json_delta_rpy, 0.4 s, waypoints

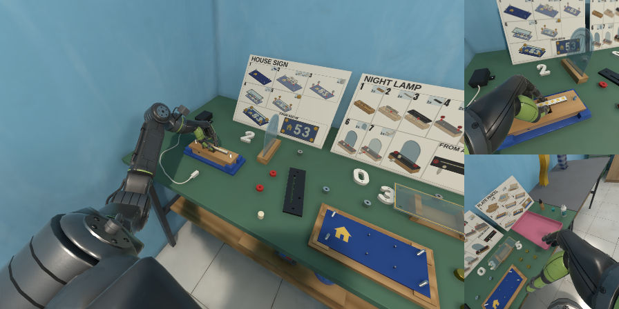R 322 -363 1107, 55 52 -65, 47 -84 -27, 96, tips 15 -12 123, 21 106 124, 4 106 125, -13 107 122, -28 104 102. L 497 474 832, 10 -57 -82, -99 -14 -3, 1, tips 16 -36 124, 16 -59 125, 7 -45 63, -10 -43 57, -21 -42 52. Base. Head 39 41. Camera 85 53 1305, 59 47 -66, 63 -78 0

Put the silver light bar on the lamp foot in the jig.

{"right": {"position": {"x": -0.1, "y": -0.1, "z": 0.0}}, "left": {"position": {"x": 0.0, "y": 1.4, "z": -2.4}, "rotation": {"roll": -0.7, "pitch": -0.4, "yaw": 0.0}, "grip": 0.00, "thumb": {"thumb_x": 1.0, "thumb_y": -4.7, "thumb_z": -1.0}, "index": {"index_x": 1.1, "index_y": 5.3, "index_z": -1.1}, "middle": {"middle_x": -0.1, "middle_y": -0.1, "middle_z": 0.0}, "ring": {"ring_x": -0.4, "ring_y": 0.6, "ring_z": -0.4}, "little": {"little_x": 0.4, "little_y": 0.0, "little_z": 0.1}}, "base": {"forward": 0.0, "left": 0.2, "turn_left": 0.0}}
